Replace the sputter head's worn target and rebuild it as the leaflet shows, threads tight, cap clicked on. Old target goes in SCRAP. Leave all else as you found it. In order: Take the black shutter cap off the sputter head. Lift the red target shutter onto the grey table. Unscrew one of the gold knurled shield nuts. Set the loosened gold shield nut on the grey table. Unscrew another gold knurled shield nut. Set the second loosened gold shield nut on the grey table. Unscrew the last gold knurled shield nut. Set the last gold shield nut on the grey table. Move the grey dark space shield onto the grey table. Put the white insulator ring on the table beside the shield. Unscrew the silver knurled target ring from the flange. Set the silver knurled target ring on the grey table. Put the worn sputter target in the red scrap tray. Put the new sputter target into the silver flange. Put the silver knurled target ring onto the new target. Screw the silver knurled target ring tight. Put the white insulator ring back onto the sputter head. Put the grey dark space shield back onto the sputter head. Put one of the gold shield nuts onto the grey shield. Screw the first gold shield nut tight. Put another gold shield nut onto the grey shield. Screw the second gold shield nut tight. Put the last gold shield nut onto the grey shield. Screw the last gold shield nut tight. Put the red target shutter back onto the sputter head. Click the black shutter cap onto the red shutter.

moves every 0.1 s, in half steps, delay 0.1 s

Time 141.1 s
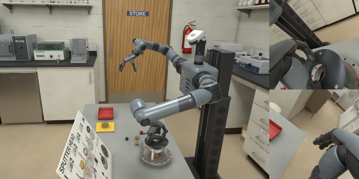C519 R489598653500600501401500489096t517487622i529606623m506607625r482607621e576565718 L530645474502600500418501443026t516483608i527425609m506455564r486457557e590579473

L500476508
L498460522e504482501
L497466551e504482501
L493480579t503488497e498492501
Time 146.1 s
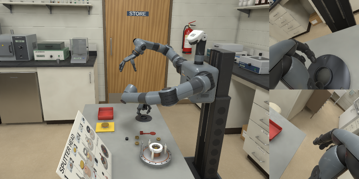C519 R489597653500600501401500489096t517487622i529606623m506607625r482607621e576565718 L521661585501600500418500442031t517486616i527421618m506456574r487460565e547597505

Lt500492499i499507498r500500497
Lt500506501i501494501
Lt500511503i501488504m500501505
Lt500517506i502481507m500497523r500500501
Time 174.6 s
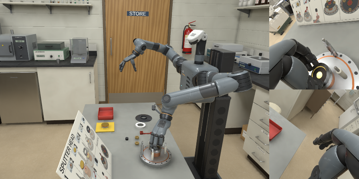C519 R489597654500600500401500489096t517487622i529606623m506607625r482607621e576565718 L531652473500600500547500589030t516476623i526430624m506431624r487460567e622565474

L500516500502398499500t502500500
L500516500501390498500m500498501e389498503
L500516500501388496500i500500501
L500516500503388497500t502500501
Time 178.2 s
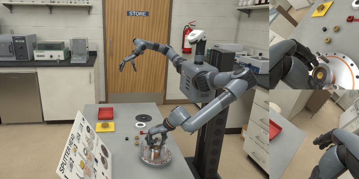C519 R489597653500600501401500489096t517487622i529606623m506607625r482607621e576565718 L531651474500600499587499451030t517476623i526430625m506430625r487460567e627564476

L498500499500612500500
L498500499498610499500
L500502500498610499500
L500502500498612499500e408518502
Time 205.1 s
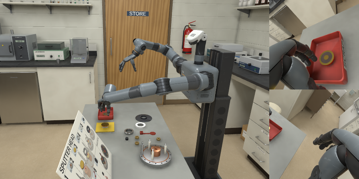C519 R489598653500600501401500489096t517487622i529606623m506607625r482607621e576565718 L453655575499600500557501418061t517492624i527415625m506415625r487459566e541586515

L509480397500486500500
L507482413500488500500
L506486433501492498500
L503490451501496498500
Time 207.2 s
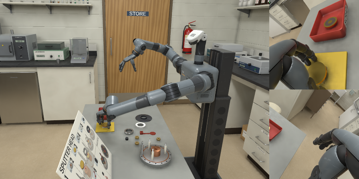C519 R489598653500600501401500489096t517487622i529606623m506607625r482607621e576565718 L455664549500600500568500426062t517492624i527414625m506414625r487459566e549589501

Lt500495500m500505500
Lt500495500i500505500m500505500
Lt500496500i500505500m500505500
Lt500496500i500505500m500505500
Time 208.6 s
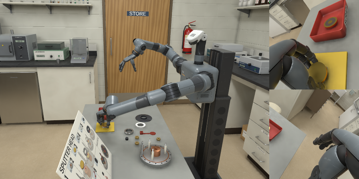C519 R489598653500600501401500489096t517487622i529606623m506607625r482607621e576565718 L455664549500600500568500426043t517484624i526423625m506426624r487459562e549589501

L502476501r500500497
L502468501
L500466500
L500478500m500505499r500499498
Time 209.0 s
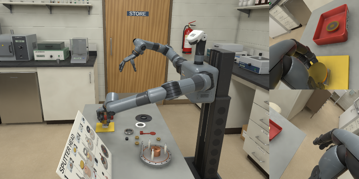C519 R489598653500600501401500489096t517487622i529606623m506607625r482607621e576565718 L455658549500600500568500426043t517484624i526424625m506426624r487459559e549586500

hold
hold
Lr500499499
L502498499500502500500
L516492486500508500500
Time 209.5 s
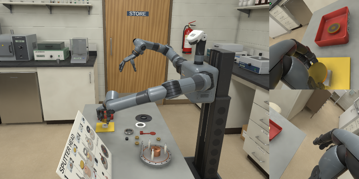C519 R489598653500600501401500489096t517487622i529606623m506607625r482607621e576565718 L455657548500600500568500427043t517484624i526424625m506426625r487458557e550585500

L534486468500516500500
L549480449500524500500e536484458
L562478438500530500500
L574474427498538499500
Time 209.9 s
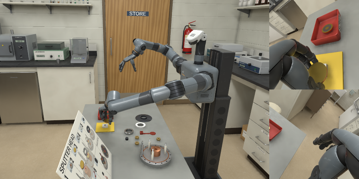C519 R489598653500600501401500489096t517487622i529606623m506607625r482607621e576565718 L462654542500600500559500419043t517484624i526424625m506426625r486458557e554583494

L581472420499546498500
L584470417499552498500
L587470416499556498500
L587470416501558498500
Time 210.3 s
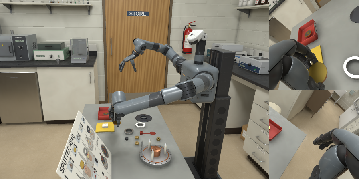C519 R489598653500600501401500489096t517487622i529606623m506607625r482607621e576565718 L478649525500600499530499405043t517484624i526424625m506426625r486458557e566580484

L587470416501558496500
L587470416499558496500
L585470415499558496500
L587476416499556496500
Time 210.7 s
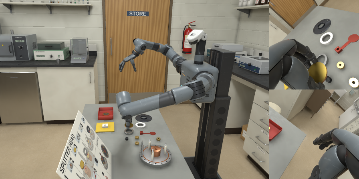C519 R489598653500600501401500489096t517487622i529606623m506607625r482607621e576565718 L497642507501600499488499401043t517484624i526424625m506426625r486458557e575578479

L587482414499556496500
L588490412499554496500
L587500414499550496500
L581518422499544498500
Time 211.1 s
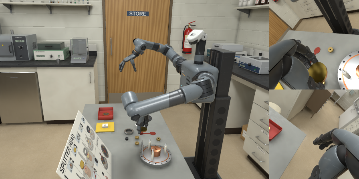C519 R489598653500600501401500489096t517487622i529606623m506607625r482607621e576565718 L515638488503600499449500414043t517484624i526424625m506426625r486458557e582575476

L568536433499538498500
L542554458499524496500e507506498
L517564482499512498500e489510501
L503554495
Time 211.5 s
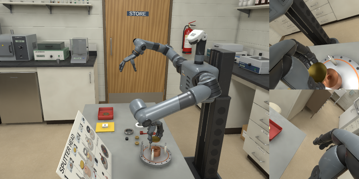C519 R489597653500600501401500489096t517487622i529606623m506607625r482607621e576565718 L529645474504600499429502430043t517484624i526424625m506426625r486458557e588574474

L501538498
L502520501
hold
hold
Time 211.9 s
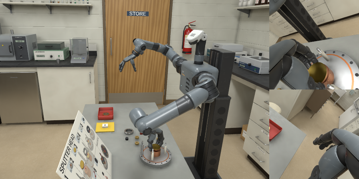C519 R489598653500600501401500489096t517487622i529606623m506607625r482607621e576565718 L530654474504600498427502432043t517484624i526424625m506426625r486458557e586577474

hold
L502500501501500498500
L503502503499500496500
L503504503
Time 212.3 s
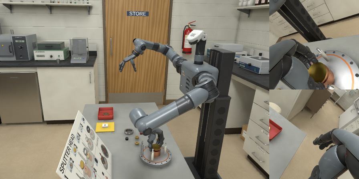C519 R489598653500600501401500489096t517487622i529606623m506607625r482607621e576565718 L530654474505600498427502432043t517484624i526424625m506426625r486458557e586577474

L500504500
L500504500
L500504500
hold
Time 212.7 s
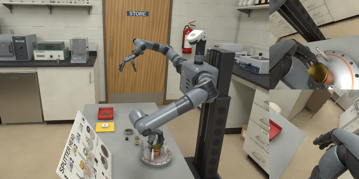C519 R489598653500600501401500489096t517487622i529606623m506607625r482607621e576565718 L530655474506600497427503432043t517484624i526424625m506426625r486458557e586577474

hold
L502500501
hold
L500500500
hold
L500502500
L500504500
hold
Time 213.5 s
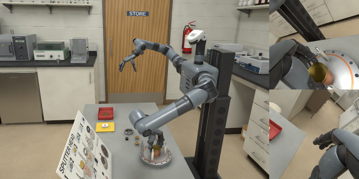C519 R489598653500600501401500489096t517487622i529606623m506607625r482607621e576565718 L530656474506600498427503432043t517484624i526424625m506426625r486458557e585578474

L500502500
hold
Lt502489499m500504500
hold
Lt501492499i500505499m500503499
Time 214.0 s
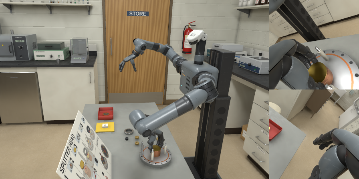C519 R489598653500600501401500489096t517487622i529606623m506607625r482607621e576565718 L530656474506600498427503432043t517484624i526424625m506426625r486458557e585578474

Lt500497500i500502500m500501500
Lt500501500i500499500m500500499
Lt500501500m500499500
Lt500502500i500498500m500498500
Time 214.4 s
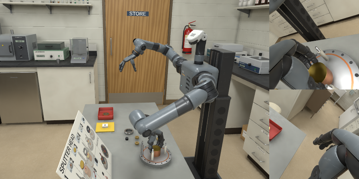C519 R489598653500600501401500489096t517487622i529606623m506607625r482607621e576565718 L530656474506600498427503432046t517486624i526422625m506425625r486458557e585578474

Lt500502500i500498500m500497500
Lt500506500i501494500m500492500r500501501
Lt500507500i501492500m500490500r500501505
Lt500505500r500502506
Lr500502506
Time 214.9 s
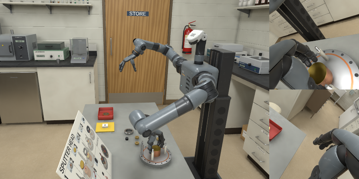C519 R489598653500600501401500489096t517487622i529606623m506607625r482607621e576565718 L530656474506600497427503432060t517492624i527415625m506416625r487459560e585578474

Lr500501505
L500498500
L500496500
L500494500r500500501
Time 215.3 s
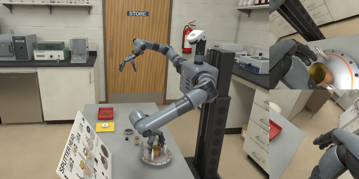C519 R489598653500600501401500489096t517487622i529606623m506607625r482607621e576565718 L530656474506600498427503432063t517493624i527414625m506414625r487460566e585578474

L502490501
L502480501
L499464502
L499446504500504500500
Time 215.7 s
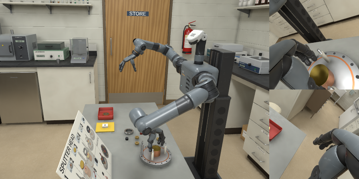C519 R489598653500600501401500489096t517487622i529606623m506607625r482607621e576565718 L530653474506600497427503432063t517493624i527413625m506414625r487460566e586577474

L495434511502512501500
L481438538502536501500
L465452567504560501500
L451474590504576499500
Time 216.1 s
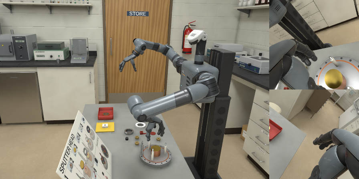C519 R489597653500600501401500489096t517487622i529606623m506607625r482607621e576565718 L527640479505600498415503447063t517493624i527413625m506414625r487460566e586573475

L444494601504586499500e424494536
L446508601504590501500e422490543
L448516600503590503500e426474553
L451526597503590503500e429474557
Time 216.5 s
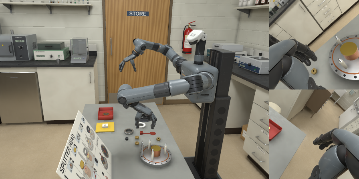C519 R489598653500600501401500489096t517487622i529606623m506607625r482607621e576565718 L516639500504600499400504509063t517493624i527413625m506414625r487460566e571572482

L452532595503590503500e433474563
L452538593503586503500e440484563
L451538588503582503500e447494560
L458534578501568502500
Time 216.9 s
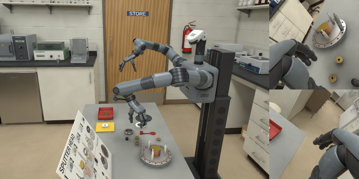C519 R489598653500600501401500489096t517487622i529606623m506607625r482607621e576565718 L505646521502600499427502568063t517493624i527413625m506414625r487460566e557567495

L465528567501554504500
L473522553503538505500
L481514538501526502500
L491508518500514500500
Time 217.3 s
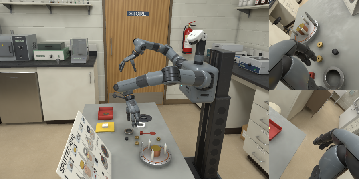C519 R489598653500600501401500489096t517487622i529606623m506607625r482607621e576565718 L498652534501600500457501590063t517493624i527413625m506414625r487460566e549568505

L497502505
hold
hold
L497512495501498502500t500504500i500497500m500496500
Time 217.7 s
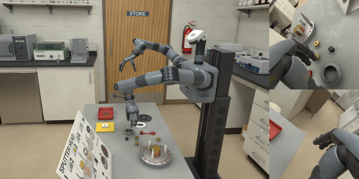C519 R489598653500600501401500489096t517487622i529606623m506607625r482607621e576565718 L497652536501600500461501592063t517493624i527413625m506414625r487460566e547568507

L492526490i500496500
L492536485
L490540485499500502500
L493540488
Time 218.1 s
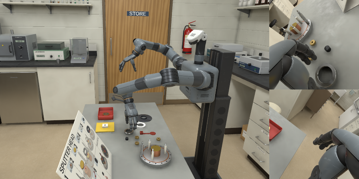C519 R489598653500600501401500489096t517487622i529606623m506607625r482607621e576565718 L496658533500600500460500592070t517497624i528410625m506410625r487460566e547571507

L496534493
L499528498
L501522498
hold
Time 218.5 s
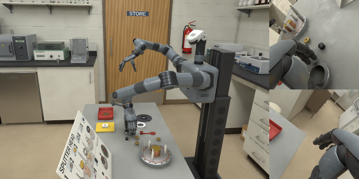C519 R489598653500600501401500489096t517487622i529606623m506607625r482607621e576565718 L495665532500600500460500592071t517497624i528410625m506410625r487460566e546575508

L500504500
Lm500499500
hold
Lt500499500i500501500m500503500
Lt500496500i500503500m500505500
hold
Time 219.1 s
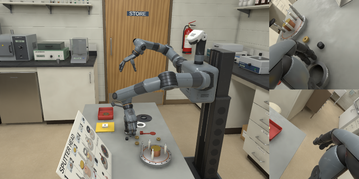C519 R489598653500600501401500489096t517487622i529606623m506607625r482607621e576565718 L495666532500600500460500592069t517496624i527411625m506411625r487460566e545576508

Lt500496500i500503500m500505500
Lt500497500i500503500m500505500
Lt500497500i500503500m500505500
Lt500497500i500504500m500505500
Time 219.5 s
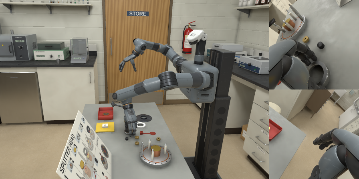C519 R489598653500600501401500489096t517487622i529606623m506607625r482607621e576565718 L495666532499600500460500592061t517492624i527414625m506416624r487460566e545576508

Lt500497500i500504500m500505500
Lt500496500i500504500m500505500
Lt500501500i500504500m500501500
Li500504500m500499500
Li500505500
hold
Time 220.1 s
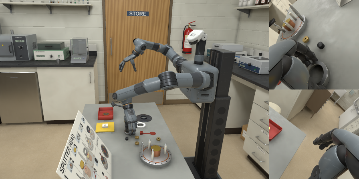C519 R489598653500600501401500489096t517487622i529606623m506607625r482607621e576565718 L495666532499600500460500592056t517492624i527420625m506419625r487460566e545576508

Lt500499500i500501500m500501500
Lt500494500i500502500m500503500r500499499
Lt501490499i500504499m500505499r500500497
L500500500t501489499i500505499m500505499
L500496500t501489499i499507499m500506499r500500497
L500492500i499508499m500507499r500500497
L500482500r500500497
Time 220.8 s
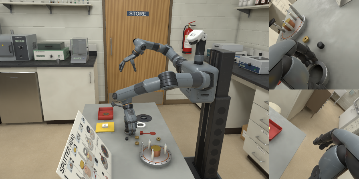C519 R489598653500600501401500489096t517487622i529606623m506607625r482607621e576565718 L495666532499600500460500592052t517489623i527420625m506421624r487460563e545575508

L500476500r500500497
L500470500
L500468500t500488500i500506500m500505499r500499497
L500478500
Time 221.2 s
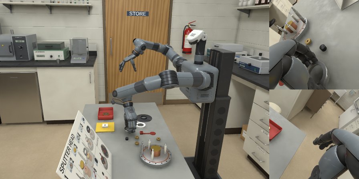C519 R489598653500600501401500489096t517487622i529606623m506607625r482607621e576565718 L495661532499600500460500592052t517490623i526421624m506422624r487460560e546573507

hold
Lr500499499
hold
L503496497500498500500
L510488484500488500500
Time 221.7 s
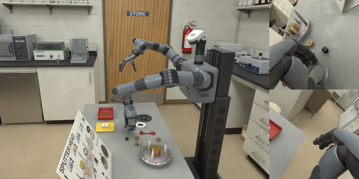C519 R489598653500600501401500489096t517487622i529606623m506607625r482607621e576565718 L495659532499600500460500592052t516490624i526421625m506421625r487458557e547572506

L521478468500476500500
L531468453501462498500
L537460440501448498500
L544452429501434498500
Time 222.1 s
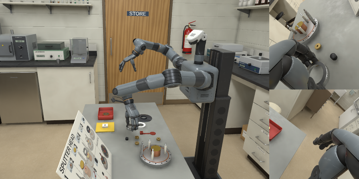C519 R489598653500600501401500489096t517487622i529606623m506607625r482607621e576565718 L499654526499600500445500584052t516490624i526421625m506421625r487458557e551570501

L550448420501422498500
L551448416501414498500t502488499r500499499e560488446
L552450415501410498500e565488449
L555460411501408496500e569494450
